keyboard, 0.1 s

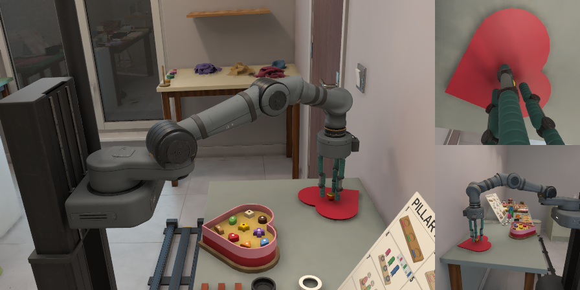R 323 659 1159, 0 100 0, -54 0 -84, 39. Base. Camera 696, -2 38 92, 100 6 0

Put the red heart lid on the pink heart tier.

> a1 f3 x20
